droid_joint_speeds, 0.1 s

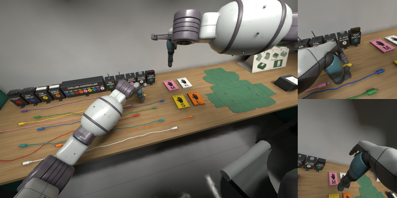R joints 133 74 -108 130 -141 87 -89, 663 -412 369, 29 -19 -94, 77 -53 35, 85, tips 21 -14 152, 22 129 153, 9 54 93. L joints 67 7 -61 86 26 -62 61, 729 -268 48, -8 -41 -91, -98 20 0, 0, tips 24 -43 133, 28 -71 135, 8 -56 79. Torso joints 491. Base. Head -27 47. Camera 180 -36 656, 61 -31 -73, -45 -89 0

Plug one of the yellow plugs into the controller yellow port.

[0.00, 0.00, 0.00, 0.00, 0.00, 0.00, 0.00, 0.28, 0.000, 0.000, 0.000, 0.000, 0.000, 0.000, 0.000, 0.000, 0.000, 0.00, 0.00, 0.00, 0.00, 0.00, 0.00, 0.00, 1.00, 0.000, 0.000, 0.000, 0.000, 0.000, 0.000, 0.000, 0.000, 0.000, 0.000, 0.000, 0.000, 0.00, 0.00, 0.00]
